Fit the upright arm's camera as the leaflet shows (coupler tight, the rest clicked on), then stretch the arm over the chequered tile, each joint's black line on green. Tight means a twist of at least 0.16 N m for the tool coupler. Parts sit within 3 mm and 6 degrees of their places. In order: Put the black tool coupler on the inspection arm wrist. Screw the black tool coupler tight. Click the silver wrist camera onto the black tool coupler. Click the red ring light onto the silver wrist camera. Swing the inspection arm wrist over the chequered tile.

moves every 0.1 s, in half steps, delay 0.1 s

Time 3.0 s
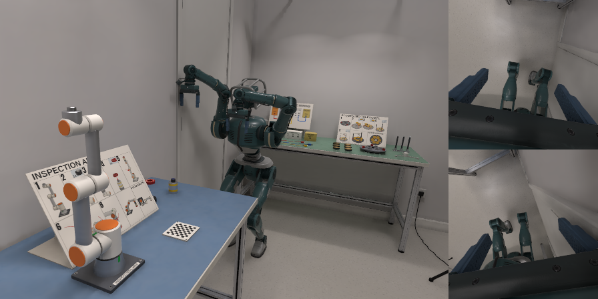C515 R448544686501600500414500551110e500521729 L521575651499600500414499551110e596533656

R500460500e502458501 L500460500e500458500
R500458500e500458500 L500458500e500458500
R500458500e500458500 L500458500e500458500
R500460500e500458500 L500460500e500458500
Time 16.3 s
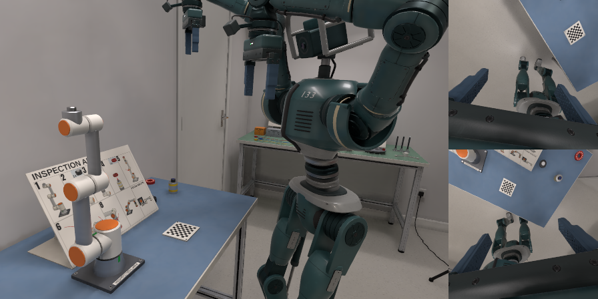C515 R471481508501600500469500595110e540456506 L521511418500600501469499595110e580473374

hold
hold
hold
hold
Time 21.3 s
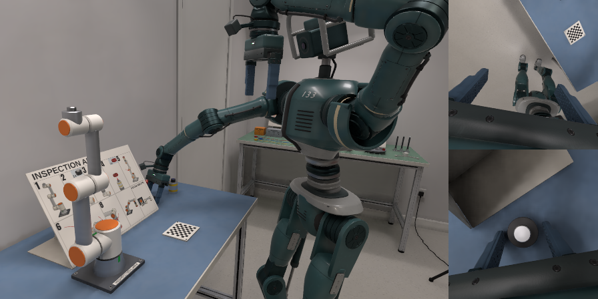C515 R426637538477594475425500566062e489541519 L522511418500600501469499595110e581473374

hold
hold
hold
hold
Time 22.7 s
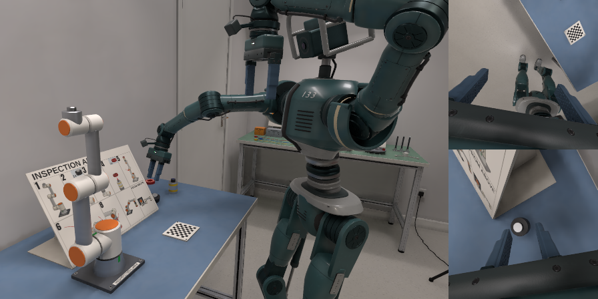C515 R427609540478594473422500563035e490522511 L522511418500600501469499595110e581473374

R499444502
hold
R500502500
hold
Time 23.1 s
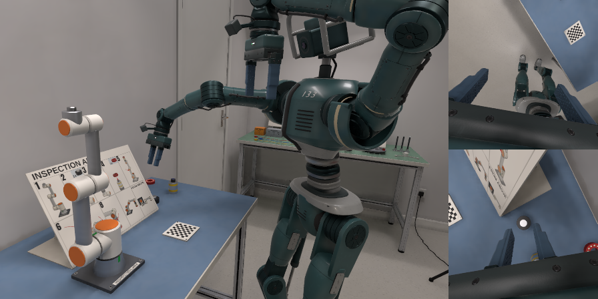C515 R427596540479594473420500560032e491515510 L522511418500600501469499595110e581473374

hold
R508524501500506500508
R515550505500512500521
R520574504500518500500
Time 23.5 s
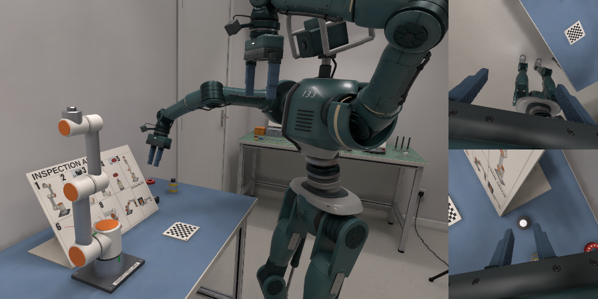C515 R427597540479594473421500562032e491516509 L522511418500600501469499595110e581473374

R522584505500522500523
R519588502500522500500e500542500
R513584499500520500511e501540503
R505566498500516500500e499534506
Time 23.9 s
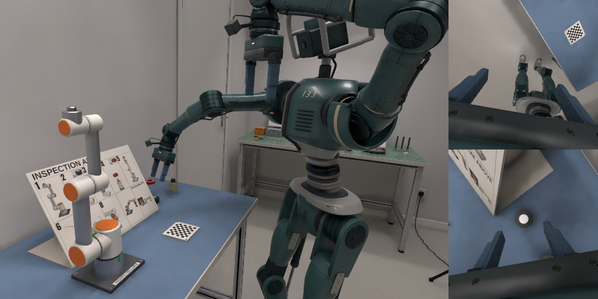C515 R432614541476594476431500572064e491524508 L522511418500600501469499595110e581473374

R499548497500512500500
R497524497
hold
hold
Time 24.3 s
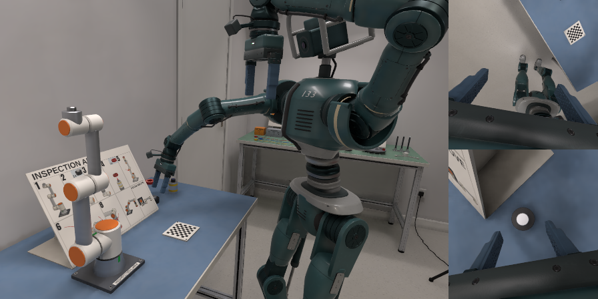C515 R432625541474594478438501578070e491530510 L522511418500600501469499595110e581473374

hold
R490526493
R480550487501502503492
R482560487
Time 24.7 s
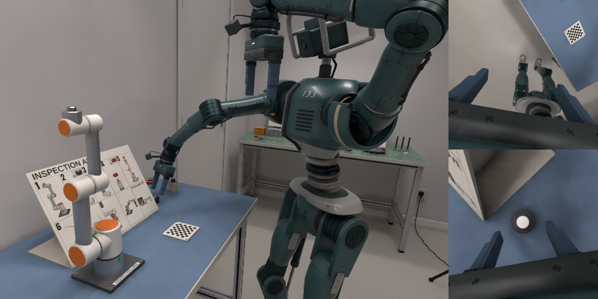C515 R431628540474594479438500578070e491531510 L522511418499600501469499595110e581473374

R488548493
R495528498500500500500
R498510499
hold
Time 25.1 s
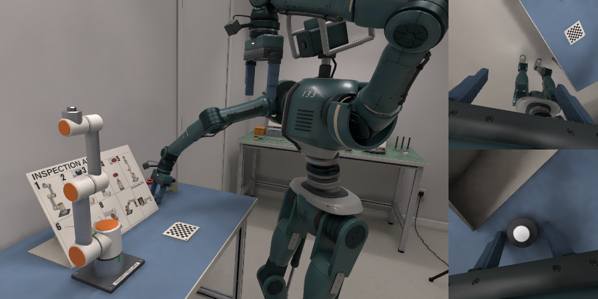C515 R428637538473594479438500579062e491539513 L522511418500600501469499595110e581473374

R500500500500500500470
hold
hold
hold
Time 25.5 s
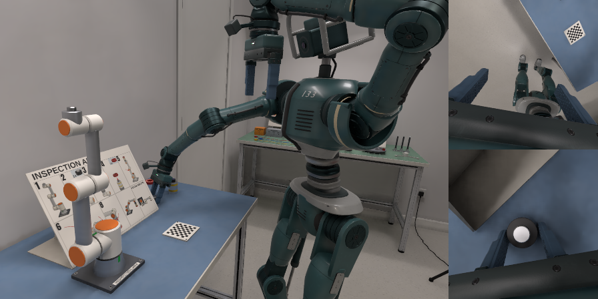C515 R428637538473594479438500579046e491540513 L522511418500600501469499595110e581473374

hold
hold
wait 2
R504468502500496500500
R507436503500494500500e498450479
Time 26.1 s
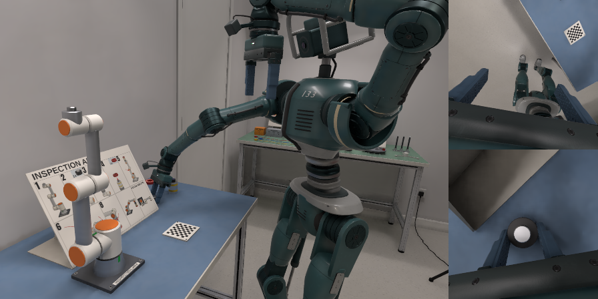C515 R429636538473594479438500578044e491540513 L522511418500600501469499595110e581473374

R512408503500492500500e498430475
R519398502501492498500e505424469
R522392499501490498500
R526392496500490500500
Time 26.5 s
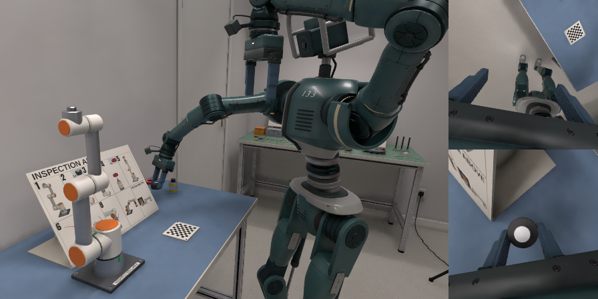C515 R431617539474594478434499575044e491527508 L522511418500600501469499595110e581473374

R531394494500490500500
R535394491500490500500e524428471
R535394489499490497500
R535394489499490497500
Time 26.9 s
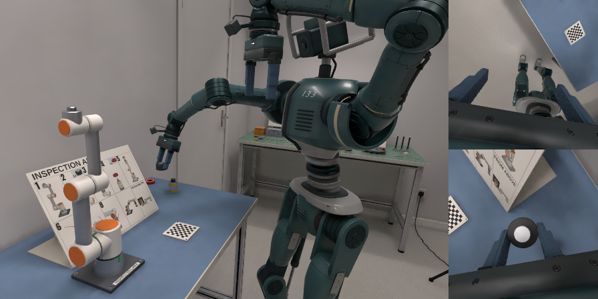C515 R438594537475594476429499570044e496512500 L522511418500600501469499595110e581473374

R530392491501490498500e530438481
R522390494500490500500e529420498
R512388499500488500500e526420510
R501388503500488500500e520438513
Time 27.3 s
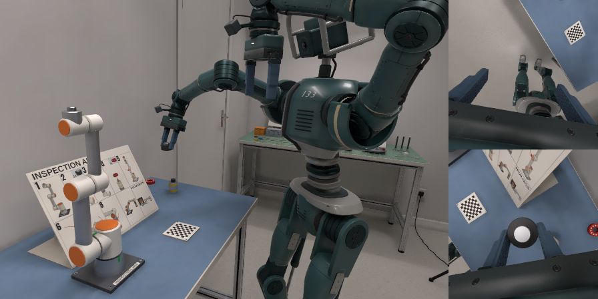C515 R443571536477594474424499565044e502497497 L522511418500600501469499595110e581473374

R490390509501490498500e512454516
R482392512501490498500e507458525
R472394514500490500500e500462535
R468396514497490501500e495466541
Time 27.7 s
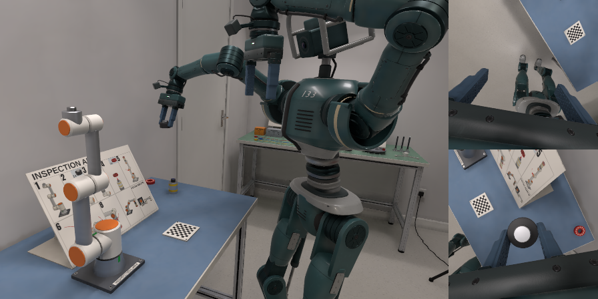C515 R441548538480594473419500558044e506486500 L522511418500600501469499595110e581473374

R464398506500490500500e492470542
R464398493500490500500e496472540
R470404469500488500500
R478414446499486502500
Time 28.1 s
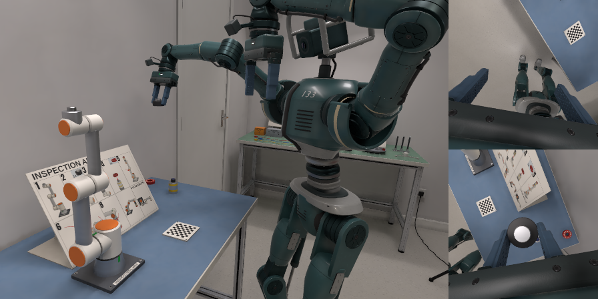C515 R434527538482594471415500552044e505479509 L522511419500600501469499595110e581473374

R488432424499488502500
R495450412499490502500
R501470419500492500500
R504482441500494500500e514496484
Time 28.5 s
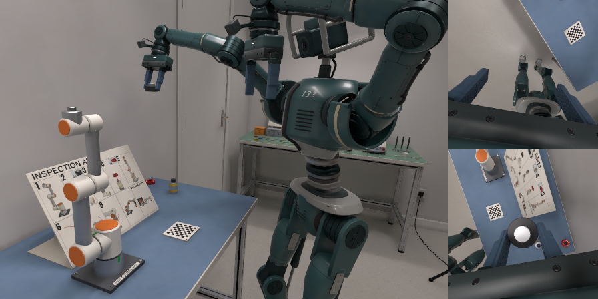C515 R431513522484594470411499545044e507477508 L522511418500600501469499595110e581473374

R503494469498496499500e510494493
hold
hold
R499500502
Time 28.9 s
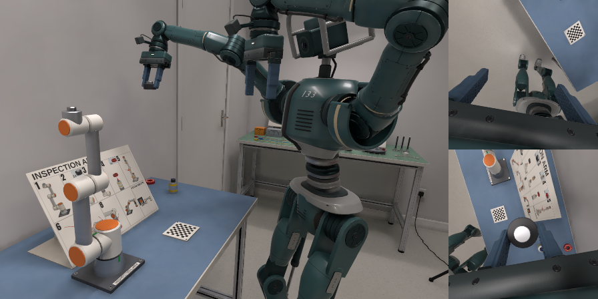C515 R432512516485594469410500543044e509476506 L522511419500600501469499595110e581473374

hold
B503503502
B508508506
B515514511
B521520515
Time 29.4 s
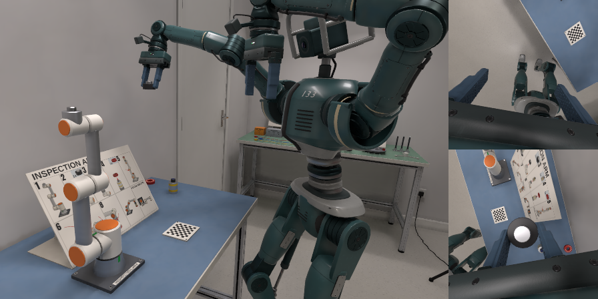C515 R431512514485594469409500542044e507476504 L522510417499600500468500595110e581473372

B526525519
B530529522
B533532524
B536535526
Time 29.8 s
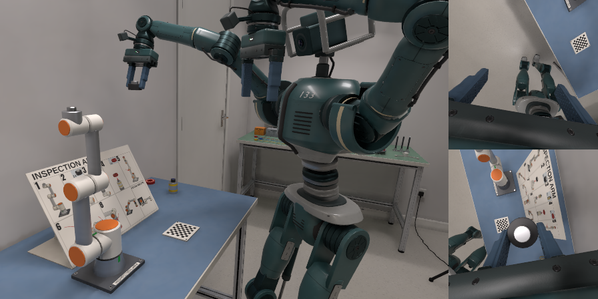C515 R423512492487594468407500537044e500476487 L519511400499600500463499593110e580473359

B538537528
B539538529
B538538529
B537537528
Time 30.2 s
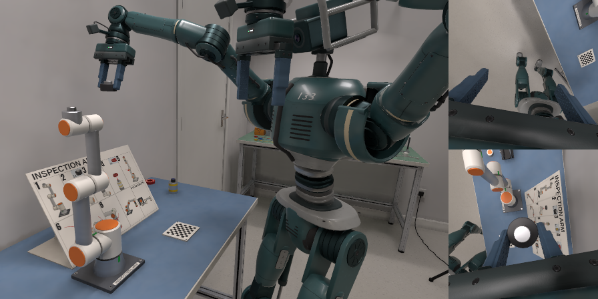C515 R414512459490594467404500529044e491476460 L516511375499600501456499590110e581473339

B535535526
B532532524
B528528521
B524523518
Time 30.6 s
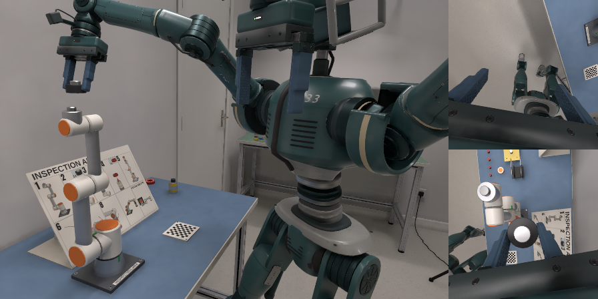C515 R407512426493594467402500522044e484476433 L516511350499600501449499586110e584473320

B519518514
B513513510
B507507505
hold
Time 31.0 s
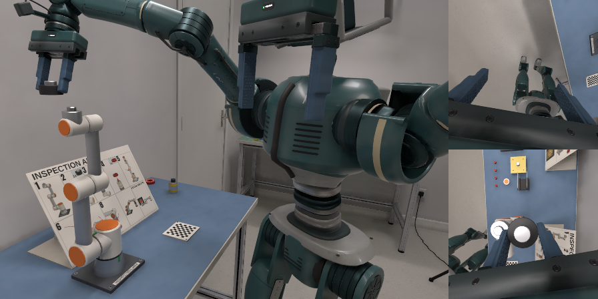C515 R405512407494594467402500518044e482476418 L517511336499600501445499584110e586473309

hold
hold
hold
hold
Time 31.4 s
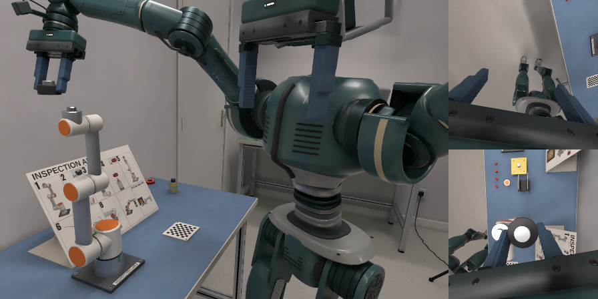C515 R405512407494594466402500517044e482476417 L517511336499600500445499583110e586473309

hold
hold
hold
Re503488508
Re507474518
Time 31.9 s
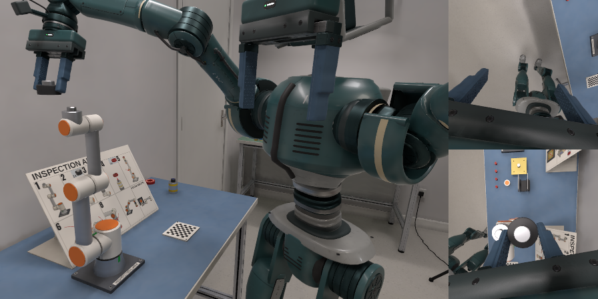C515 R405512407494594466402500517044e482476417 L517511336499600500445499583110e586473309

Re508470526
Re508470527
Re505472528
R503500499e508472527
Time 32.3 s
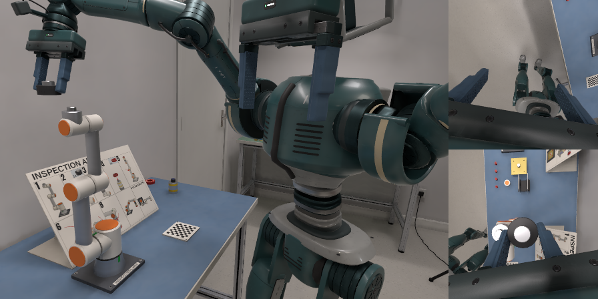C515 R405512406494594466402500517044e483471422 L517511336499600500445499583110e586473308

R521506496e525476507
R544510493e549480484
R557514490
R554514491
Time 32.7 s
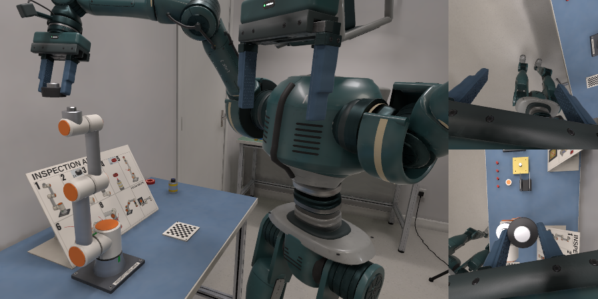C515 R409513406494594466402500518044e488466423 L517511336499600500445499583110e586473308

R535514496
R516514498
R505516498e504498500
R503516499e502496505
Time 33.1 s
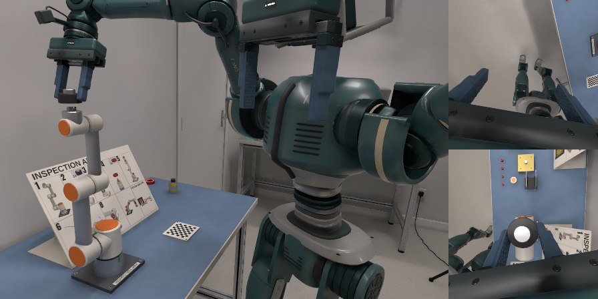C515 R417516405494594466402500518044e496464419 L517511336499600500445499583110e586473308

R500516500e500496504
R500514500
R500510500
hold
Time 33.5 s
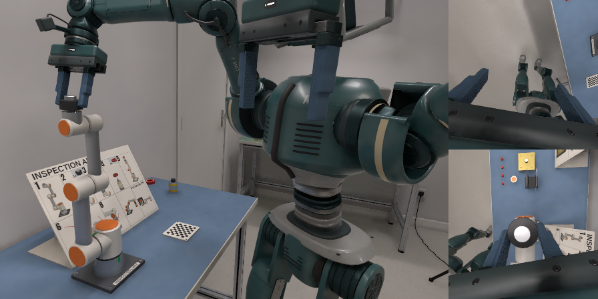C515 R418520404494594466402500517044e496464420 L517511336499600500445499583110e586473308

hold
R500506500500500500514
hold
hold
hold
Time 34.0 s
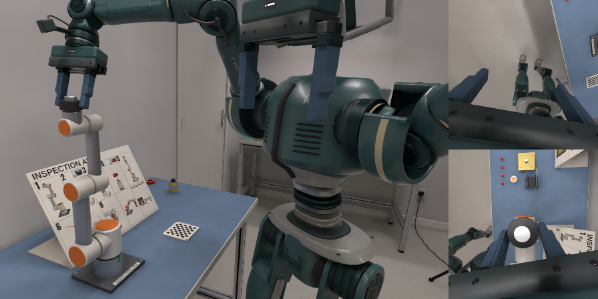C515 R418520404494594466402500518053e496464420 L517511336499600500445499583110e586473308

R500498500504500500500
R500498500512500499500e496502500
R500500500519500496500
R500500500527500494500e491508496
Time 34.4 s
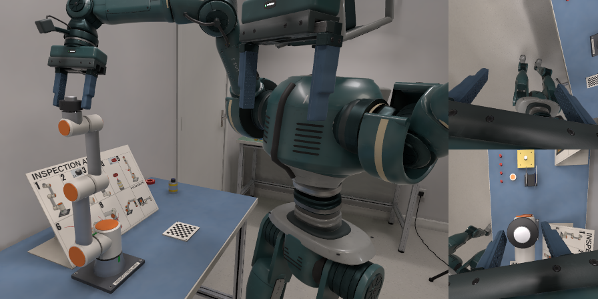C515 R418520404494595470402500517058e496464420 L517511336499600500445499583110e586473308

R500502500530500496500e488508497
R498500499530500496500
R500498500526500496500e484516491
R500500500519500496500
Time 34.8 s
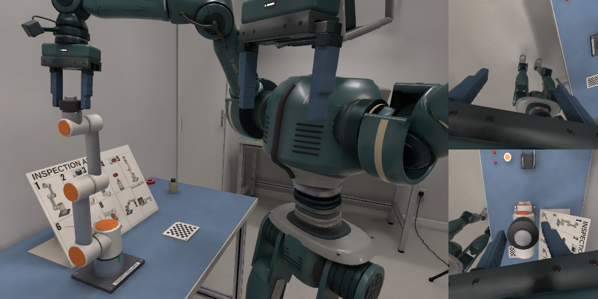C515 R418520404498599490402500517058e494467418 L517511336499600500445499583110e586473308

R499500502512480499500
R500500500506436501500
R500498500503402499500e499498502
R500500500501390498500
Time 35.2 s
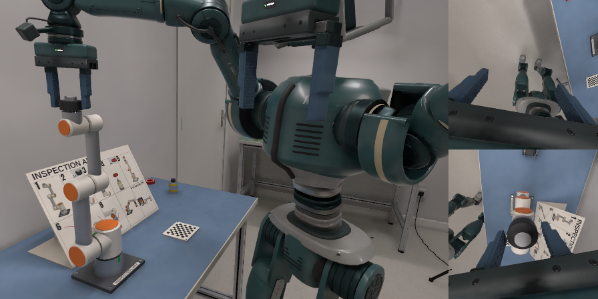C515 R418520404500600500400500497058e492468418 L517511336499600500445499583110e586473309

R500502500500388500500e501502498
R500500500500388500500
R500500500500388500500e502502496
R500498500500386500500
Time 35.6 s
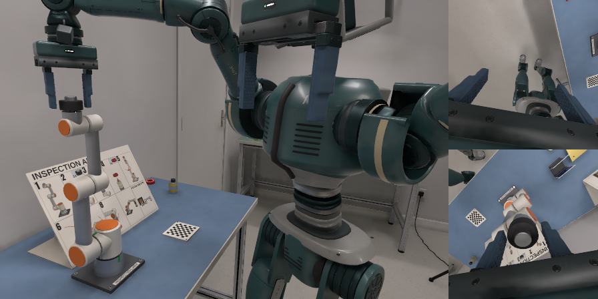C515 R418520404500600500433500426058e492468418 L517511336499600500445499583110e586473308

R500500500500408500500
R500500500500450500500
hold
hold
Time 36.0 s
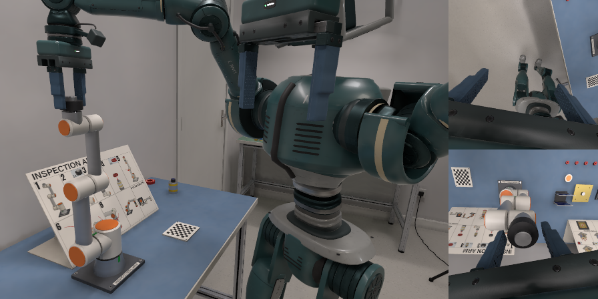C515 R418520404500600500489500401058e492467419 L517511336499600500445499583110e586473308

hold
R500500500500500500492
hold
hold
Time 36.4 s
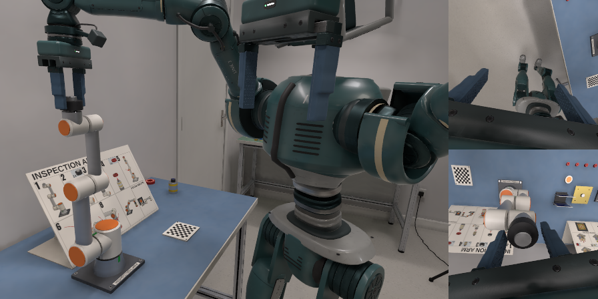C515 R418520404500600500490500400051e492467419 L517511336499600500445499583110e586473308

hold
R501500503500502500487
hold
R500500500500500500500
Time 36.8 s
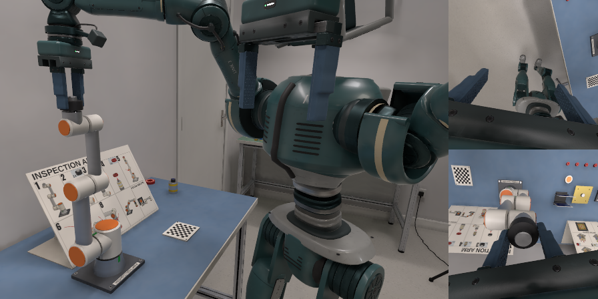C515 R418520404500600500490500401044e492467419 L517511336499600500445499583110e586473308

hold
R500502500
R500504500500500500504
R500504500500520500500
R500504500500564500500e501506492
R500504500500600500500e502504496
